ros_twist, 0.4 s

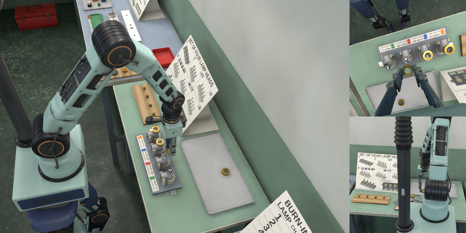R 427 81 127, 1 0 -100, -4 100 0, 33. Base. Camera 203 -697 1182, 20 65 -73, 97 -25 4

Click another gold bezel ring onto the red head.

twist: {linear: {x: -0.049, y: 0.005, z: -0.030}, angular: {x: 0.00, y: 0.00, z: 0.00}}
gripper: {position: 0.023}
cmd_vel: {linear: {x: 0.000, y: 0.000}, angular: {z: 0.000}}
